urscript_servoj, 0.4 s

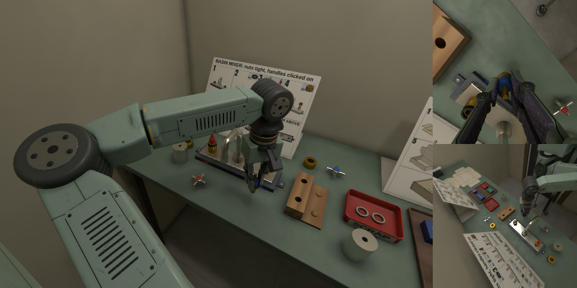R joints -84 106 79 119 70 92 98, 604 145 86, 0 0 -100, -71 71 0, 19. Torso joints 584. Base. Head 31 40. Camera 229 44 524, 66 40 -64, 52 -86 0
servoj([-1.4574, 1.8542, 1.3719, 2.0797, 1.2283, 1.6018, 1.7026])
rq_move(214)
set_torso([0.584])
set_base([0.000, 0.000, 0.0000])
set_head([0.5437, 0.6907])

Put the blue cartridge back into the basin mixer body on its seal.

servoj([-1.2814, 1.9137, 1.3621, 1.8037, 1.1878, 1.6858, 1.7782])
rq_move(237)
